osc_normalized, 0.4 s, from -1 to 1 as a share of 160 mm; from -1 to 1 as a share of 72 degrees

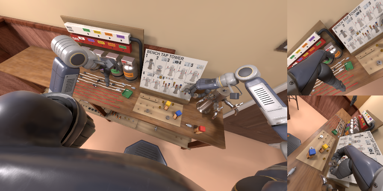R 506 -175 1008, 1 0 -100, 5 100 0, 22, tips 15 27 124, 24 65 125, 6 64 125, -10 43 56, -22 41 51. L 382 295 1131, 0 0 -100, -100 0 0, 96, tips 15 12 123, 21 -106 124, 4 -106 125, -13 -107 122, -28 -104 102. Base. Camera 99 23 1507, 50 18 -85, 33 -94 0

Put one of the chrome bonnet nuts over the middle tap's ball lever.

[-0.051, -0.273, 0.307, -0.002, 0.000, 0.554, 0.84, 0.000, 0.000, 0.000, 0.000, 0.000, 0.000, 0.000, 0.000, 0.000, 0.000, 0.000, 0.000, 0.000, 0.000, 0.000, 0.002, -0.001, 0.000, 0.000, 0.000, 0.000, -1.00, 0.000, 0.000, 0.000, 0.000, 0.000, 0.000, 0.000, 0.000, 0.000, 0.000, 0.000, 0.000, 0.000, 0.000, 0.000, 0.000, 0.000, 0.000]
